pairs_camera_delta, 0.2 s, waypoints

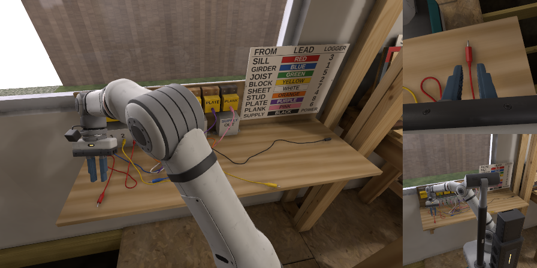R -319 135 557, 2 99 13, -100 2 -4, 20. Base. Head -9 38. Camera 512, 0 -79 -61

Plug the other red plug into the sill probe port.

position x=+0 y=+0 z=-1 rotation rx=+0.3 ry=+0.0 rz=-0.2 | base forward=+0 left=+0 turn_left=+0.0
